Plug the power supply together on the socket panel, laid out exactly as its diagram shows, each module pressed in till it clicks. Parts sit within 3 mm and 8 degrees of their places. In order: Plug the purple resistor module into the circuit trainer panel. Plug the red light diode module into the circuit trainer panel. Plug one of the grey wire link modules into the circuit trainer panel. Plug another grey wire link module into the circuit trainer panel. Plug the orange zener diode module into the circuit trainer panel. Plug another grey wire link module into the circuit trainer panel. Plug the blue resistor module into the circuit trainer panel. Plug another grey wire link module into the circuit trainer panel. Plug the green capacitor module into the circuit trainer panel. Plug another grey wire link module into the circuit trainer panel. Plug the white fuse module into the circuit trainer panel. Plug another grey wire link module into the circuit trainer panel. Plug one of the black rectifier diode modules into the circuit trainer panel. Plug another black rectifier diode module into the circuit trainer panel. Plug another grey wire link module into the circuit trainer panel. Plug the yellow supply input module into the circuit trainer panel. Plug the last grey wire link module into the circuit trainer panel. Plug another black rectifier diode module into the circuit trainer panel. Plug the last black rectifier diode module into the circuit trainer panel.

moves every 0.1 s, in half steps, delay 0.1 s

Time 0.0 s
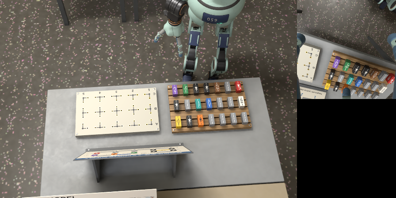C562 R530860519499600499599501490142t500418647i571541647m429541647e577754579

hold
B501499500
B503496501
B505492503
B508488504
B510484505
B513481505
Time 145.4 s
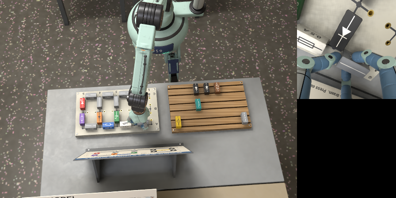C562 R491907433500600500600500508022t500481645i517509644m483509645e504781491

R508532502500500500500
R506528500t500519491i477488487m523488486
hold
hold
R502514501
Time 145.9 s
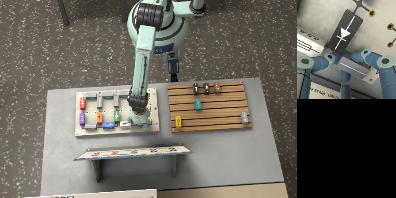C562 R491909433500600500600500508022t500481645i518508644m484507644e504782491

R500506500t500514494i482491491m517492491
R498504499t500505498i493497497m506497497
Rt500499500i501500500m499500500
R501504498t500497500i502501500m498501500
R501500498t500496500i503501500m498501500
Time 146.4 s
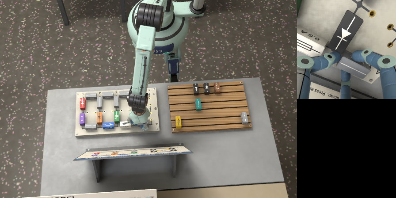C562 R491909433500600500600500508025t500480645i519508645m482508644e504782491

R500484500
R502468501500502500500i501501500
R516452503500510500500m499501500
R532444504500522500500t500498501i501502501m497502501
R544454506500542500500t500497501i502503501m496504501
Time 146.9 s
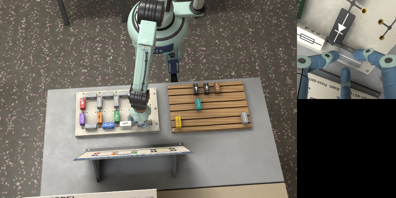C562 R493901434500600500600500502030t500476645i522509645m480509644e505778494

R551470506500558500500t500497501i502504501m496504502
R554484507502566501500t500497501i502503501
R557490506502566501500m498502501
R559496507500568500500
R558500508500566500500
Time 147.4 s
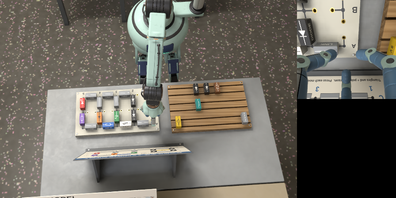C562 R509894435500600500582500443039t500472647i524513646m476514646e514772498

R558500508500566500500
R559500507500568500500
R559502507501566498500
R559504507501566498500
R558508508500562500500
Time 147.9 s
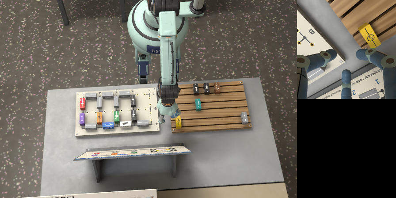C562 R524895437500600500539500408040t500472647i524514646m476514646e520771499

R558514508500554500500
R551520506500534500500
R539524504500514500500
R520522502
R508518502
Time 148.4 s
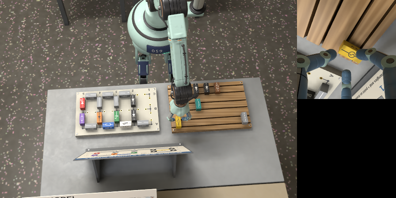C562 R537900439499600500507500400040t500472647i524514646m476514646e527774497

R500510500
R500504500
hold
hold
R500508500
R498518499
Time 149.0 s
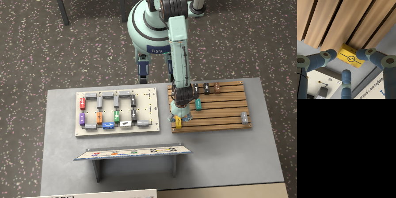C562 R538902439500600500507500400040t500472647i524514646m476514646e527775496

R498524499
R500526500t500506500i495498500m505497500
R500522500t500502500i499499500m501499500
R500516500t500505498i494497498m506497498
R500508500t500505500i496498500m504498500
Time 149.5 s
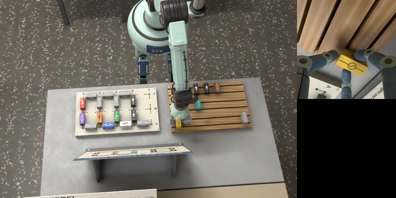C562 R537908439500600500507500400033t500476646i521512646m478512646e527779493

Rt500504501
Rt500503501i498499501
R500498500t500500499i498499499m502499499
R500484500t500504497i494497497m506497497
R497468501t500507496i490494495m510494495
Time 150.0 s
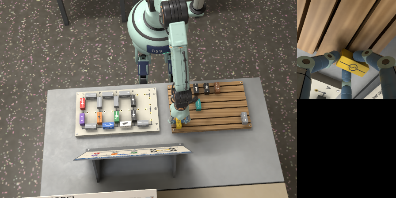C562 R537908439500600500507500400028t500478647i519511646m481511646e527779493

R488448505500492500500
R474434508500480500500m509495496
R458442514501458498500
R448460517501440498500i491496496
R441478519500434500500
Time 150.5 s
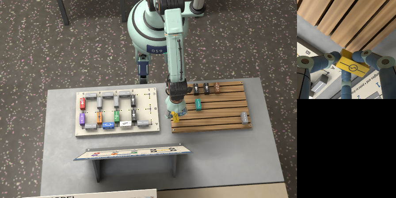C562 R530894441501600500530499405025t500480645i518510646m482510646e524770501

R437488519502434501500
R435494519502434501500
R434500521500432500500
R434500521500432500500
R436500521500432500500
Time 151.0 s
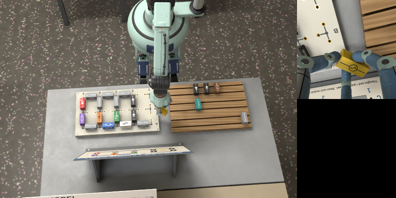C562 R513891447501600500580499440025t500480645i517510646m482510646e516765506

R436502521499432502500
R434506521499432502500
R434514521500438500500
R439522520500446500500
R453530514500468500500
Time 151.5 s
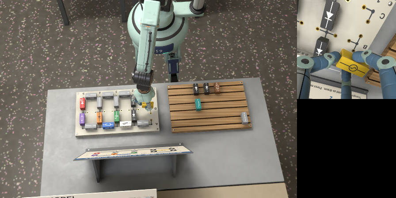C562 R495894453501600500600499497025t500480645i517510646m482510646e508764507

R470532509500488500500
R485528506
R495520503
hold
R500502500499500502500
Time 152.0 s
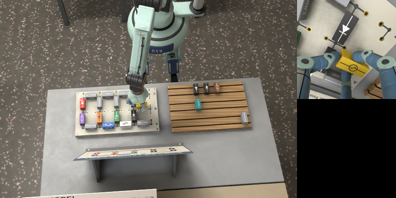C562 R489900455501600500600499507025t500480645i517510646m482510646e504768504

hold
hold
R502508501500502500500t500508497i489494494m512494494
R502518501t500514494i481489489m520490489
R500520500500502500500t500518491i477487485m524488485
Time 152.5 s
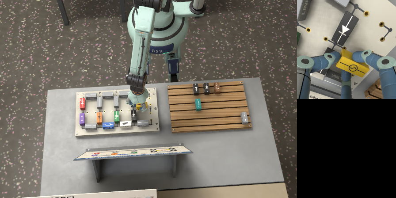C562 R489902455500600500600500507024t500480645i517510645m482510645e504768503

R501516498i477487485
R500514500
R500516500
R502520501
R504526501
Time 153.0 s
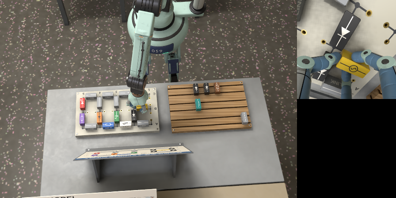C562 R489907455500600500600500506022t500481645i517509644m483509645e503771500

R506530502
R508530502i477490487m523489487
R508526501t500518491i478489487m522489487
R506522500
hold
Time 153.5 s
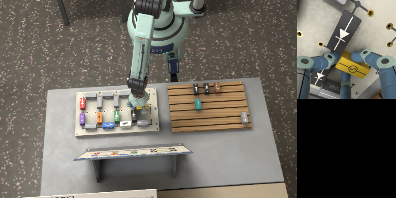C562 R490909455500600499600500506022t500480645i517507644m483508643e503773499

hold
R502514501
R498506499t500514494i483492491m517492492
R498504499t500505499i494497498m506497498
Rt500499500i501500500m499500500
R500504500t500496500i502501500m498501500
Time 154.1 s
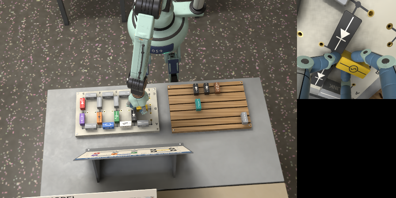C562 R489909455500600500600500506023t500480645i518508644m483508644e503772499

R500500500t500496500i502501500m498501500
R500484500t500497500
R504466499i501501500
R520448498500502500500
R543442497500506500500t500499500i501501500m499501500
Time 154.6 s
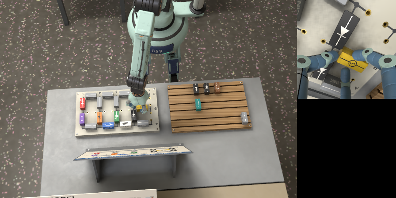C562 R490904455500600500600500506029t500476645i520509644m480509644e504770501

R578450494500520500500t500497501i503503501m497503501
R606468492502534501500i503504502m496504502
R621486491502544501500t500497502i503504502m496504502
R625496492501548498500t500498501i502503501
R625500492501550498500
